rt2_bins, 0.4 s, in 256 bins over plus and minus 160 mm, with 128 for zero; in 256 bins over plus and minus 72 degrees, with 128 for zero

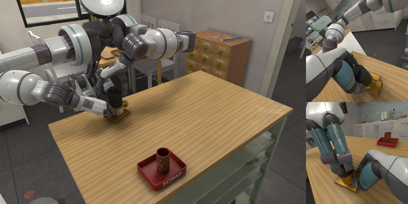R 573 -294 894, -21 62 -76, 95 31 -1, 7, tips 25 39 152, 24 77 154, 9 56 79. L 566 -249 981, 0 0 -100, 62 79 0, 74, tips 22 -10 154, 30 -106 155, 5 -103 155. Camera 1337 -715 1463, -63 58 -52, 69 72 -3

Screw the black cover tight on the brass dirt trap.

0 128 128 128 128 128 128 255 128 128 128 128 128 128 128 128 128 128 128 128 129 128 189 43 128 134 128 128 121 128 128 119 128
